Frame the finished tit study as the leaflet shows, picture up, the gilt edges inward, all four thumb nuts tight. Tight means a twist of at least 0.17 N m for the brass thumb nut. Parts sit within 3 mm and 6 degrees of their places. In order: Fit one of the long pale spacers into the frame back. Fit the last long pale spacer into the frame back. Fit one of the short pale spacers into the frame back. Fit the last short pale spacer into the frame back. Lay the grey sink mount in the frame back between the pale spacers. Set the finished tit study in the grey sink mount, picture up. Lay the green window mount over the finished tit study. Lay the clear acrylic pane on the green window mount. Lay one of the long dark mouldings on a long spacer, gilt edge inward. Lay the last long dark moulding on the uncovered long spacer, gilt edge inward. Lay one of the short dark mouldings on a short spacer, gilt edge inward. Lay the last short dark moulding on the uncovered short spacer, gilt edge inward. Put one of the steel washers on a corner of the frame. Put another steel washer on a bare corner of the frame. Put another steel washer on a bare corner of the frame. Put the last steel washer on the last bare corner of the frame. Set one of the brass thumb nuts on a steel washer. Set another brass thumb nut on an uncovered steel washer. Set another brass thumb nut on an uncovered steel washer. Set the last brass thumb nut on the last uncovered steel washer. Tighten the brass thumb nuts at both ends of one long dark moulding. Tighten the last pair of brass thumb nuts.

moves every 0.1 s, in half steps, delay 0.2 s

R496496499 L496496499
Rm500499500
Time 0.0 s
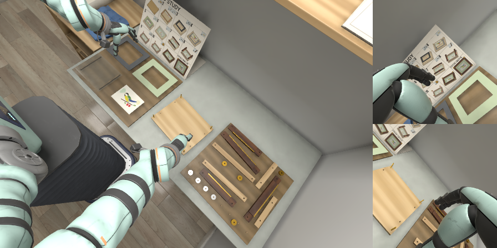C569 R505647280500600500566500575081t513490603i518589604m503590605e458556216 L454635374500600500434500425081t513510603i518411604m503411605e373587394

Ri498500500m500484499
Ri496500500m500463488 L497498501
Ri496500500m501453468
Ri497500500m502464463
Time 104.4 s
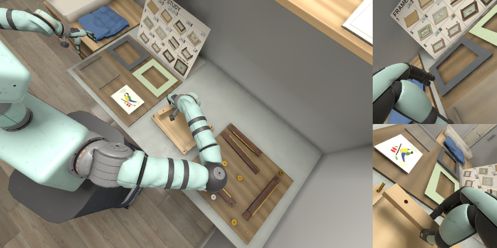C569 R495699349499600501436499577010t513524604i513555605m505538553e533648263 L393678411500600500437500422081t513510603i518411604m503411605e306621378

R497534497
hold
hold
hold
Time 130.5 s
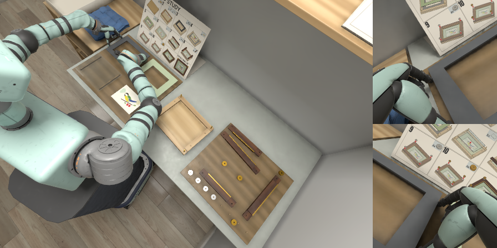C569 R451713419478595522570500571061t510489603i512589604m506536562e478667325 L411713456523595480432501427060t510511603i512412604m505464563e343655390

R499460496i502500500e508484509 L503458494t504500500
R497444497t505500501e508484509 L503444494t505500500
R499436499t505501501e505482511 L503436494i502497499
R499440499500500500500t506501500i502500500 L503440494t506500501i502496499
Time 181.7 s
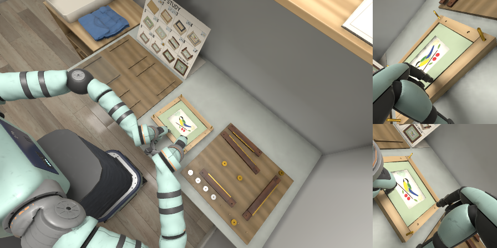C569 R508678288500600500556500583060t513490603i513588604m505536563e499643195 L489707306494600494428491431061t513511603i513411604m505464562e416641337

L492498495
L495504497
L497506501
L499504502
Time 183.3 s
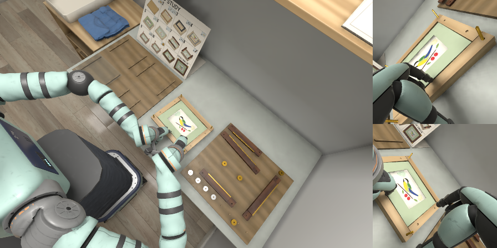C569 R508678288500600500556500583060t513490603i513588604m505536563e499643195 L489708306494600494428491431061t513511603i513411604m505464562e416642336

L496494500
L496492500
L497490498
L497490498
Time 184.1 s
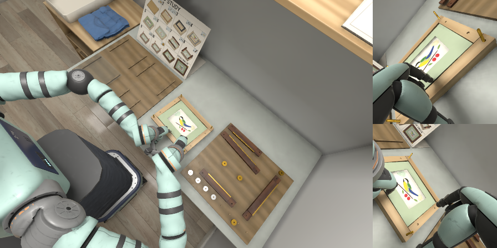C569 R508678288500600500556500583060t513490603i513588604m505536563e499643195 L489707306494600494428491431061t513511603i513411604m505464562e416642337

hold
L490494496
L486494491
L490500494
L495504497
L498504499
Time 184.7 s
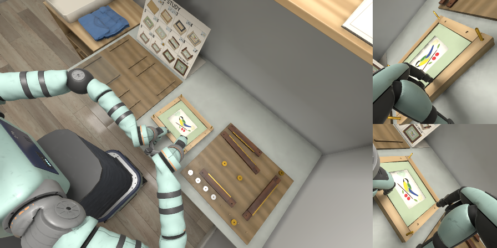C569 R508678288500600500556500583060t513490603i513588604m505536563e499643195 L488707305494600494428491431061t513511603i513411604m505464562e416642337

L499504502
L501502503
L503498502
L503496502
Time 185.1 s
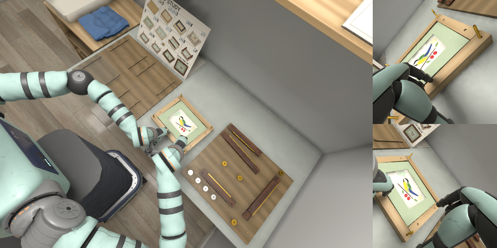C569 R508678288500600500556500583060t513490603i513588604m505536563e499643195 L488708305494600494428491431061t513511603i513411604m505464562e416643337

L501496503
L498496503
L498496503
L498496503
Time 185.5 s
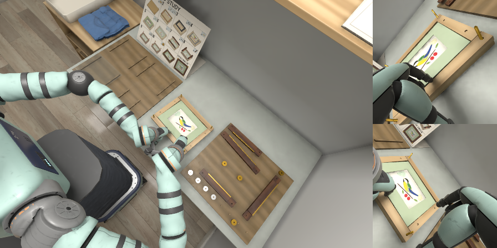C569 R508678288500600500556500583060t513490603i513588604m505536563e499643195 L489708306494600494428491431061t513511603i513411604m505464562e416643336

L495496504
L496496502
L500498500
hold
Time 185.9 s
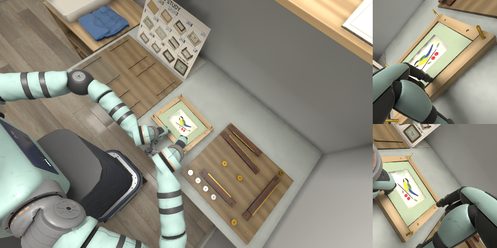C569 R508678288500600500556500583060t513490603i513588604m505536563e499643195 L489708306494600494428491431061t513511603i513411604m505464562e416643337

L498496499
L497492501
L496490500
L494490498
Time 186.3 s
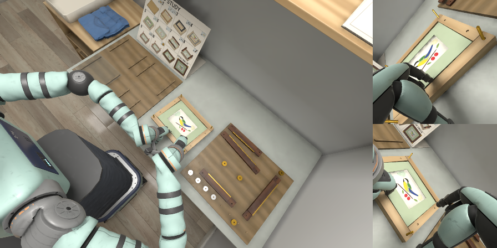C569 R508678288500600500556500583060t513490603i513588604m505536563e499643195 L489708306494600494428491431061t513511603i513411604m505464562e416643337

L496490500
hold
hold
hold
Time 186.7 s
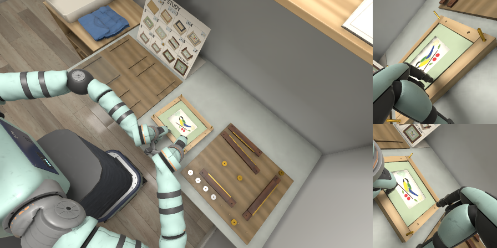C569 R508678288500600500556500583060t513490603i513588604m505536563e499643195 L489707306494600494428491431061t513511603i513411604m505464562e416642337

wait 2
L492496495
L488496490
L491498492
L495504497
L497506501
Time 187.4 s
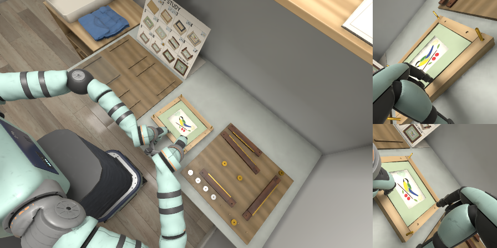C569 R508678288500600500556500583060t513490603i513588604m505536563e499643195 L488707305494600494428491431061t513511603i513411604m505464562e416642337

L498504503
L500500504
L500496504
L500496504
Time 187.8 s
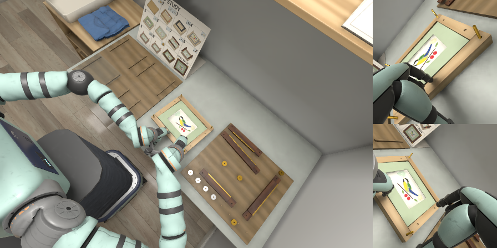C569 R508678288500600500556500583060t513490603i513588604m505536563e499643195 L488708305494600494428491431061t513511603i513411604m505464562e416643337

L502496504
hold
L500496500
L501496498
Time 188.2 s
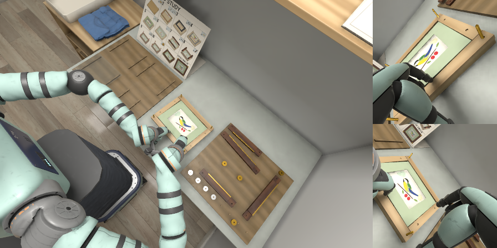C569 R508678288500600500556500583060t513490603i513588604m505536563e499643195 L489708306494600493428491431061t513511603i513411604m505464562e416643337

hold
L499498502
L498498503
hold
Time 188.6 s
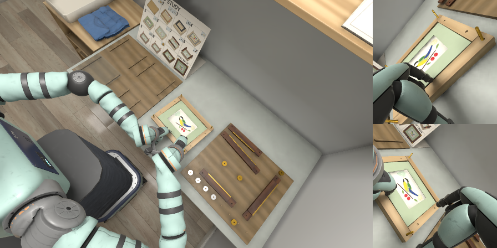C569 R508678288500600500556500583060t513490603i513588604m505536563e499643195 L489708306494600494428491431061t513511603i513411604m505464562e416643336

hold
L496494500
L496490500
L497488498
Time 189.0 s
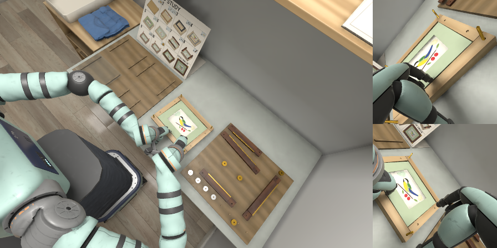C569 R508678288500600500556500583060t513490603i513588604m505536563e499643195 L489708306494600494428491431061t513511603i513411604m505464562e416643336

L497490498
L496494500
hold
hold
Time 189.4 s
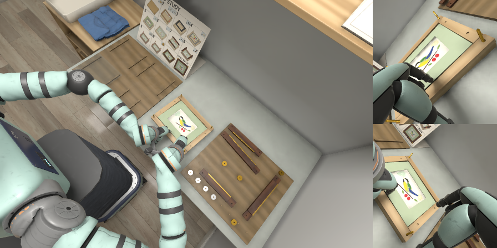C569 R508678288500600500556500583060t513490603i513588604m505536563e499643195 L489707306494600494428491431061t513511603i513411604m505464562e416642337

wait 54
L496488502
L493480507
L483484523
L475494536e486490536
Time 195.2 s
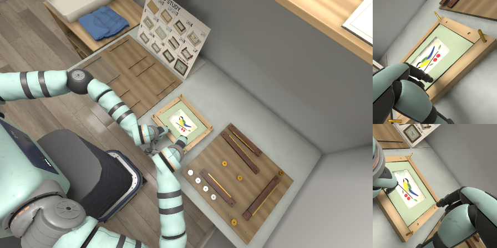C569 R508678288500600500556500583060t513490603i513588604m505536563e499643195 L488705307494600494428491431061t513511603i513411604m505464562e416641338

L470498543
L469498545
L470498543
L472498544
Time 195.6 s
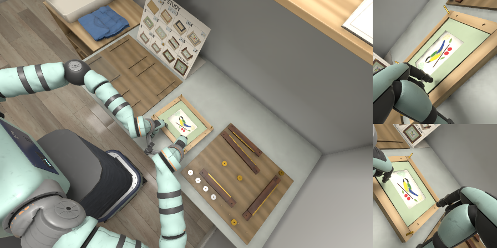C569 R508678288500600500556500583060t513490603i513588604m505536563e499643195 L483705316494600494428491431061t513511603i513411604m505464562e412640348

L472498544
L472498544
L472498544
L474498541
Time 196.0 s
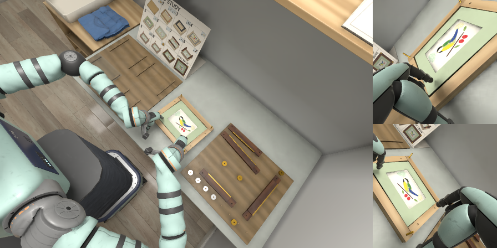C569 R508678288500600500556500583060t513490603i513588604m505536563e499643195 L478705325494600494428491431061t513511603i513411604m505464562e406639356

L482498524
hold
L497496501
hold
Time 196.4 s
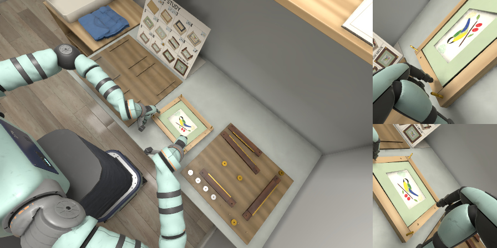C569 R508678288500600500556500583060t513490603i513588604m505536563e499643195 L474705331494600493428491431061t513511603i513411604m505464562e402639361

hold
hold
hold
hold
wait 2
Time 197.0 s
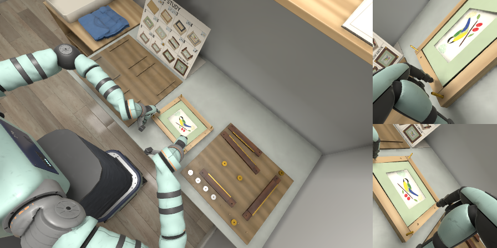C569 R508678288500600500556500583060t513490603i513588604m505536563e499643195 L474705331494600494428491431061t513511603i513411604m505464562e402639361

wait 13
L502500489
L507504481
L509504478
L508504479
L503504488500500500500
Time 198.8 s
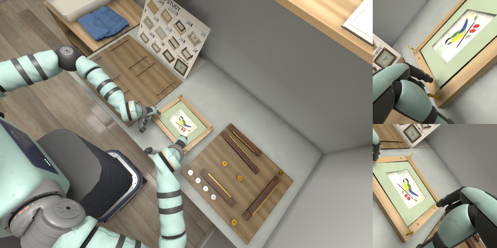C569 R508678288500600500556500583060t513490603i513588604m505536563e499643195 L476706328494600494428491431061t513511603i513411604m505464562e404640358

L498504496
L498504499
L498502499
L497500498
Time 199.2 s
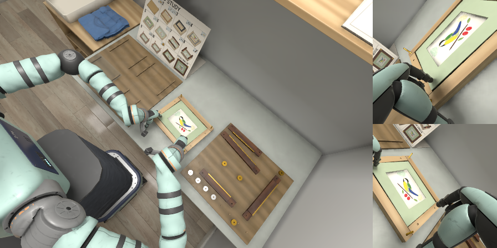C569 R508678288500600500556500583060t513490603i513588604m505536563e499643195 L477708326493600494429491431061t513511603i513411604m505464562e405641356

L497500498
L498498496
L498498496
hold
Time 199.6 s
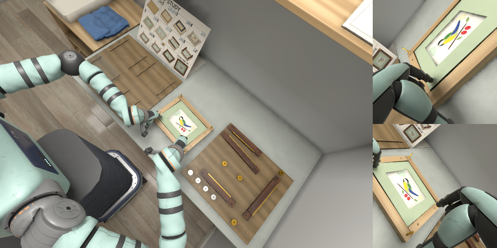C569 R508678288500600500556500583060t513490603i513588604m505536563e499643195 L477708325494600494428491431061t513511603i513411604m505464562e405641356

L497500498
L497502498
hold
L497498501
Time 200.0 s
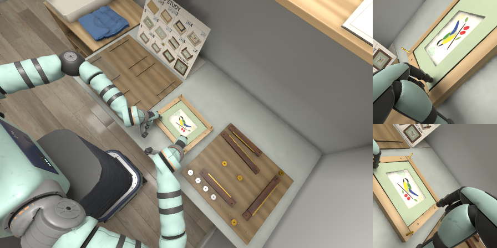C569 R508678288500600500556500583060t513490603i513588604m505536563e499643195 L477709325494600494428491431061t513511603i513411604m505464562e405642356

L497498501
hold
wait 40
R471504534501504503500 L497478501
R446510570504510505500 L497456501
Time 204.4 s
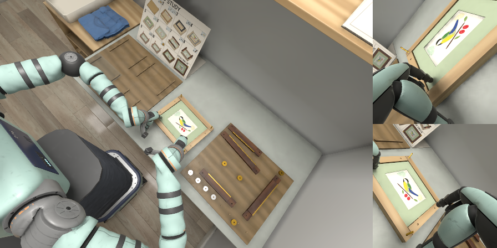C569 R508678288500600500556500583060t513490603i513588604m505536563e499643195 L477709325494600494428491431061t513511603i513411604m505464562e405642356

R438512584507512504500 L491444511e496462517
R436512582507512504500 L482442524498502499500
R435512580508512505500e496554597 L465460551498504496500
R435512580508510505500 L446482577496504495500
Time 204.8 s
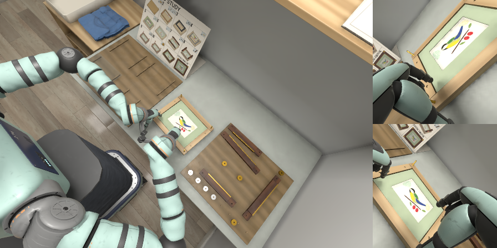C569 R496682305496600504563499578060t513490603i513588604m505536563e502653214 L475699328494600493428491431061t513511603i513411604m505464562e403635360

R435514580506510506500 L438494591494504494500
R437514581506512506500 L438496594495504492500
R438514579507512504500 L438498594495506492500
R436514578507512504500 L438498591494506494500
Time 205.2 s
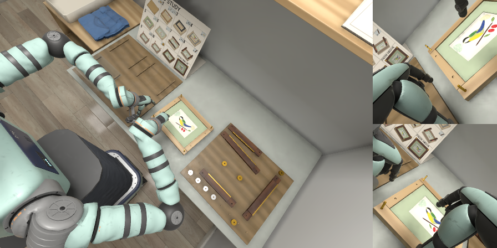C569 R482686323492599509569499572060t513490603i513588604m505536563e499662236 L464697346499600490425493434061t513511603i513411604m505464562e385634375

R436514578508512505500 L439498589496504495500e404490536
R439512577508510505500 L438498591496504495500e407486527
R439512577508510505500 L439498592494506494500e407486519
R439514577508512505500 L440496590495506492500
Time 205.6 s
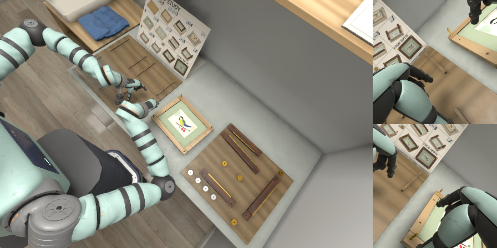C569 R469689341489598514575499566060t513490603i513588604m505536563e490667255 L450697366503599486423494437061t513511603i513411604m505464562e363632383

R439516577508512505500 L440496590495504492500
R441514578508512505500 L439498592495504492500
R442514577508512505500 L440498590495506492500
R442514577508512505500e439484566 L440496590496506495500
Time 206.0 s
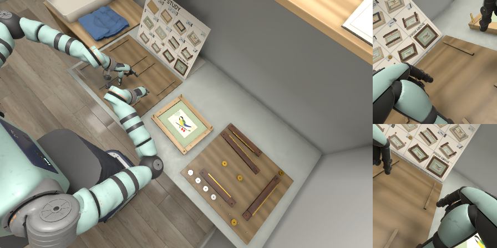C569 R457692357487597519580499560060t513490603i513588604m505536563e477669272 L439697384508598483420496440061t513511603i513411604m505464562e344629385

R442514577508510505500e438474565 L442498588496504495500
R446514570508510505500e435474558 L442498588497504493500
R467506541 L442496588497506493500
R490500512503502502500 L440496590497506493500
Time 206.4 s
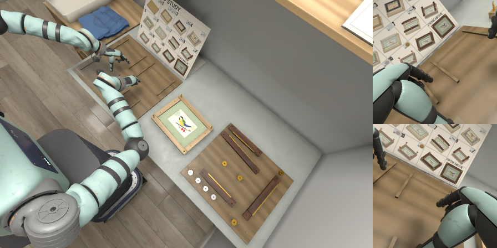C569 R444696374486596525585499552060t513490603i513588604m505536563e462664286 L426697404512597479418497443061t513511603i513411604m505464562e334626384

L442496588495506492500
R505496496 L447496580495506492500
L467496548
hold
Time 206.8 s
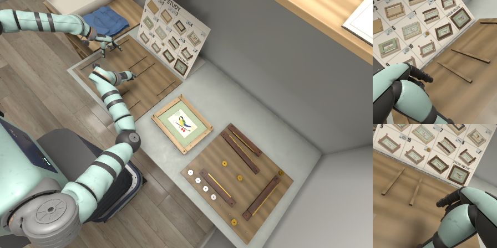C569 R441697378485595527586499551060t513490603i513588604m505536563e460663287 L412697427517595474415500447061t513511603i513411604m505464562e331633383

hold
L500496496
hold
hold
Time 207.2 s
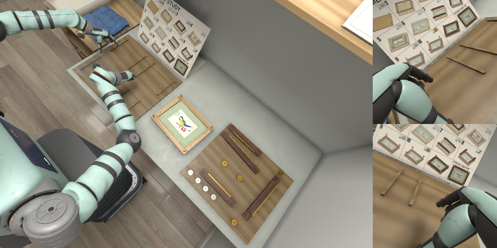C569 R441697378485595527586499551060t513490603i513588604m505536563e461664287 L411697429517595474415501448061t513511603i513411604m505464562e331634383

hold
R502498497 L502496494
R503498495 L503494495
hold
hold
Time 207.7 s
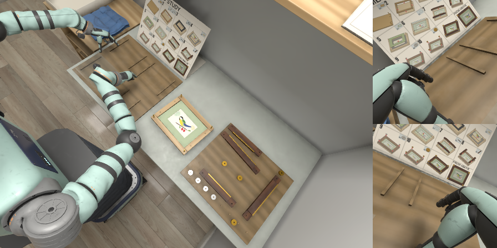C569 R441697378485595527586499551060t513490603i513588604m505536563e461664287 L411697429517595474415501448061t513511603i513411604m505464562e331634383

hold
B500499502
B499496512
L500496496 B499490528
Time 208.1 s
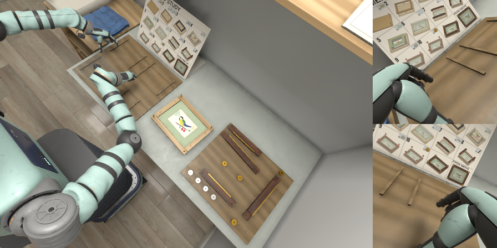C569 R441697378485595527586499551060t513490603i513588604m505536563e461664287 L410697429517595474415501447061t513511603i513411604m505464562e331634383

B499484545
B498480556
B498479559
B499480555
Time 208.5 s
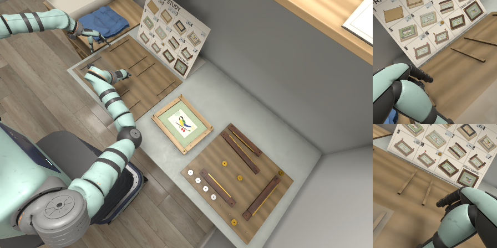C569 R430697380482595525579499561060t513490603i513588604m505536563e461664292 L394697427520595476422501437061t513511603i513411604m505464562e320634371

B499484545
B499490530
hold
L499498499
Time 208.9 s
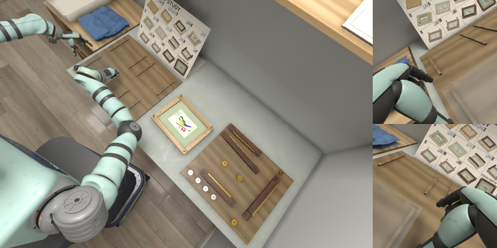C569 R417697381478595522570499572060t513490603i513588604m505536563e460664298 L375697422523595479431501427061t513511603i513411604m505464562e310634357

hold
hold
hold
hold
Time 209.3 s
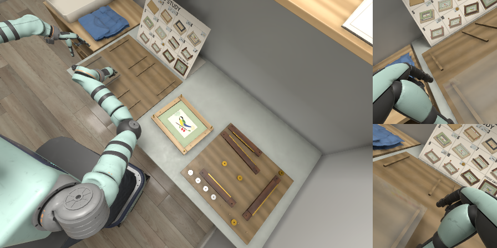C569 R417697381478595522570499571060t513490603i513588604m505536563e460664298 L375697422523595479431501427061t513511603i513411604m505464562e309634357

hold
hold
hold
hold
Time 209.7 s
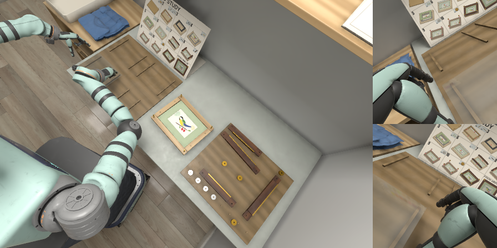C569 R417697381478595522570499571060t513490603i513588604m505536563e460664298 L375697422523595479431501427061t513511603i513411604m505464562e309634357

hold
hold
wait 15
R500500497 L500500497
R499520496 L499520496
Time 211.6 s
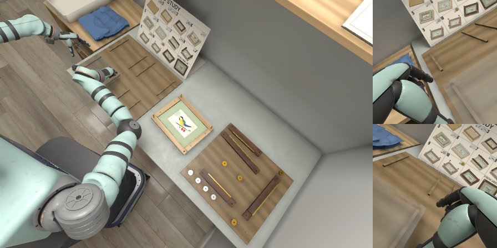C569 R417697381478595522570499571060t513490603i513588604m505536563e460664298 L375697422523595479431501427061t513511603i513411604m505464562e309634357

R497542497 L499542493
R496552498e494500500 L499552493
R497550497e497492506 L497550494
R500534497e497494506 L499536496
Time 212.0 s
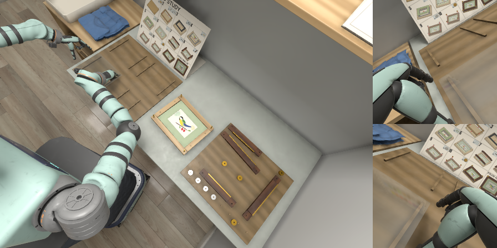C569 R417707381479595522570499571060t513490603i513588604m505536563e459665297 L374707421523595479431501427061t513511603i513411604m505464562e311639356

R500520497 L502518496
R500512497 L502510496
R500510497e495492507 L502508496
R497506500e495484510 L505504493
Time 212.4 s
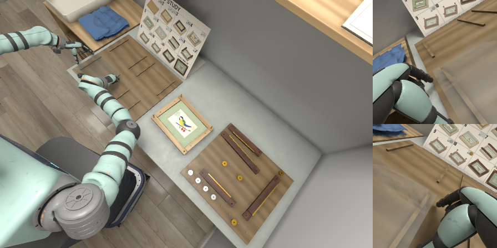C569 R416712381478595522570499571060t513490603i513588604m505536563e459665297 L374712421523595479431501427061t513511603i513411604m505464562e312643356

R494500503e491484511 L506500492
R494498503e491484511 L507498490
R494496503e491484511 L507496490
R496492501e494484508 L506492492
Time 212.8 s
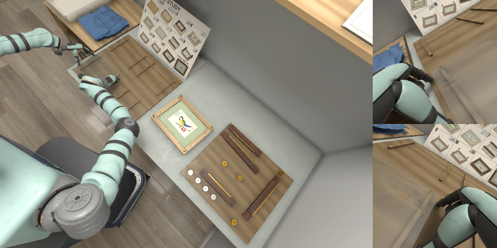C569 R415713382478595522570499571060t511490603i512588604m505536563e458662299 L375713420523595479431501427061t511511603i512411604m505464562e312644356

R499490499e497486508 L503490494t503500500
R499484499t504500500 L503484494i502500500
R499474499i502502499 L503474494t504500500
R500458497t505500500 L503458494t505499501
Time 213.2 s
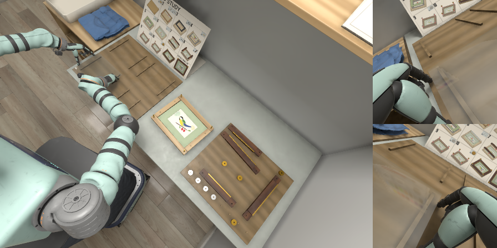C569 R415712383478595522570499571060t510490603i511588604m505536563e458659301 L376712420523595479431501427061t510511603i511411604m505464562e312642356

R499444496t506500500i503503499 L503444494i503500501
R497438497 L503438494t506499501
R497442497500500500500t507500501 L504442496
R499462499i503504499e501482510 L504462496t507500500
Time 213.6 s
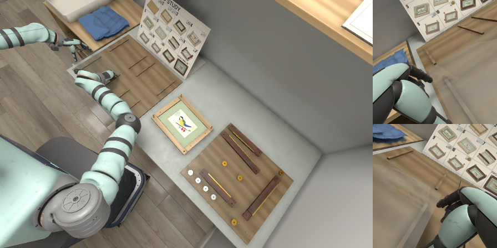C569 R415701382479595522570499571060t511490603i512587604m505536563e461656302 L375701420523595480431501427060t510510603i512411604m505464562e309636356

Rt507500500 Li503500500
Lt507500500
Rt507500500 Lt507500500
Rt508500500 Lt508500500i503501500
